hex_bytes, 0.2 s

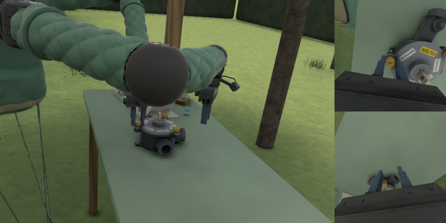R 170 413 1044, 0 100 0, -29 0 -96, 40. L -68 498 1153, -1 100 1, 91 0 43, 26. Base. Camera 596, 3 36 93, 100 -9 0

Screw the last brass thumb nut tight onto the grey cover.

800800800800800800A388048048027F9806D3AD87800800800
